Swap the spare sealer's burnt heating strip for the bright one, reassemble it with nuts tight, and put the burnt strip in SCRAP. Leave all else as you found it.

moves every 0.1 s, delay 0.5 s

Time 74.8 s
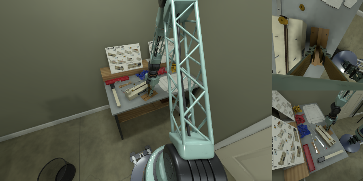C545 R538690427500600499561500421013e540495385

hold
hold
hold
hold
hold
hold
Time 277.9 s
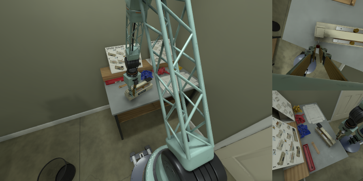C545 R493667403500600500579500561014e509475358

R497500504
R496500504
R496500504
R497500505
R497500505
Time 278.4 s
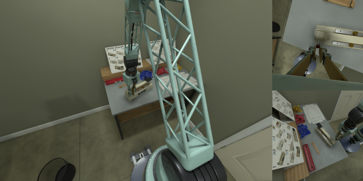C545 R491667405500600500579500561014e508475359

R496500505
R496500504
R497500504
R497500504
R498500503
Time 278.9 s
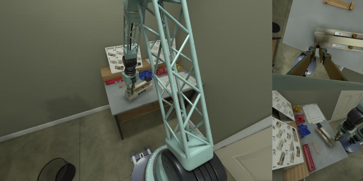C545 R489667408500600500579500561014e507476360

hold
hold
R500500500500501500519
hold
R500500500500500500500
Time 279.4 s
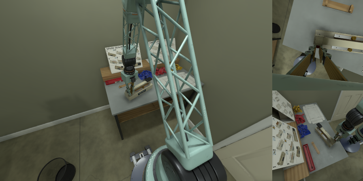C545 R488667410500600500579500561014e507477360

R500500500
hold
hold
R500496500
R500490500
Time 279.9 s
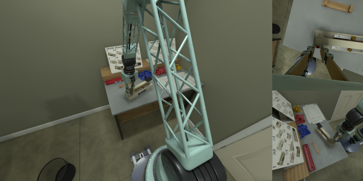C545 R488667410500600500579500561034e507477360

R500481499
R501474497500500500526
R503467491
R506463485
R508459480
R509458476
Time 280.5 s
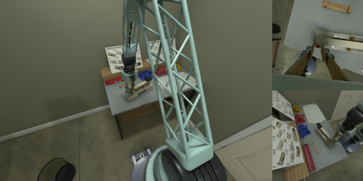C545 R488663410500600500579500561034e508474357

R509460476
R509464478
R507473483
R504483489
R501493495
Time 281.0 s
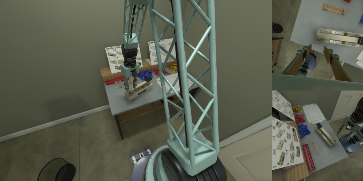C545 R491642401500600502579499561060e515460338

hold
hold
hold
hold
hold
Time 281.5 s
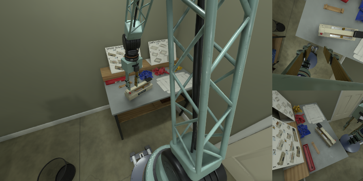C545 R494630394500600501579499561060e521452325

hold
hold
hold
hold
hold
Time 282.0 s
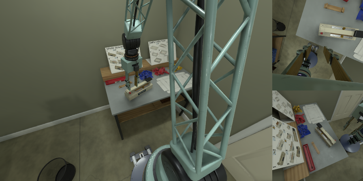C545 R494630394500600500579500561060e520452325

hold
hold
hold
hold
hold
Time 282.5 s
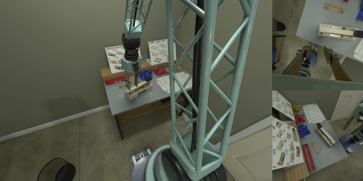C545 R494630394500600500579500561060e520452325

done
